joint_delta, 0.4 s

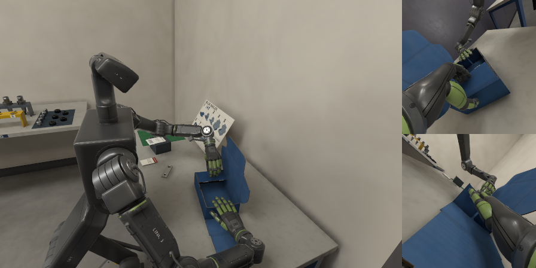R joints 30 38 -41 67 127 -77 -106, 427 -147 798, -1 63 -78, -11 77 63, 30, tips 56 104 74, 27 143 97, 4 153 102, -18 145 97, -40 123 85. L joints 47 38 -49 85 106 -73 -68, 460 103 886, -4 -29 -96, 10 95 -29, 58, tips 15 -11 124, 21 -84 125, 4 -82 125, -12 -84 122, -27 -82 111. Torso joints 429. Base. Camera 96 -727 1569, 30 84 -45, 95 -31 5

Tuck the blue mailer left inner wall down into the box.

R499499494497489505499497t500500500i501493508m500499500r500500500l500497503 L523488461510433500548501t500500500i500501500m500499500r500500500l499496498
